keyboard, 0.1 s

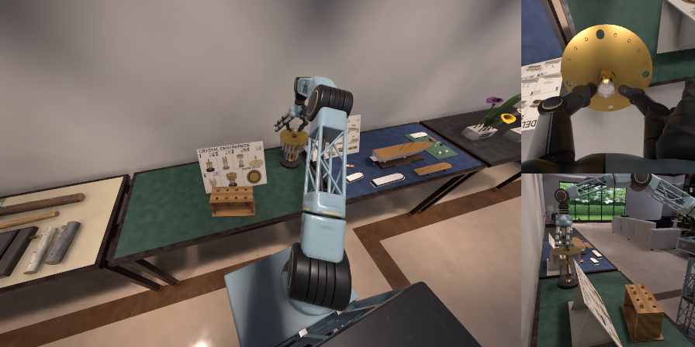R 229 660 994, 0 100 -1, -100 0 -1, 36, tips 0 -31 176, 30 125 157, 0 28 178, -30 124 157. Base. Head -22 48. Camera 964, 0 74 67, 100 0 0

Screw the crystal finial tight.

> q9 x1
